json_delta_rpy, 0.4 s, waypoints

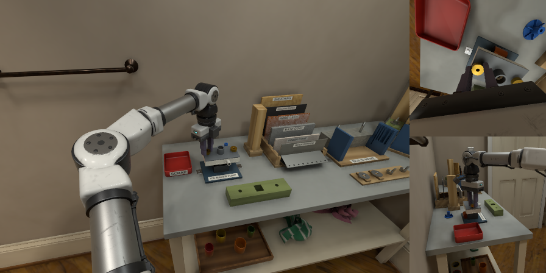R 767 -311 907, -1 -1 -100, 35 -94 1, 25. Camera 250 -40 1341, 75 -38 -54, -45 -89 0

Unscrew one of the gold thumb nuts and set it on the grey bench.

{"arm": {"position": {"x": 0.5, "y": 0.8, "z": 2.9}, "rotation": {"roll": 0.9, "pitch": 0.3, "yaw": 57.6}, "grip": 0.00}}
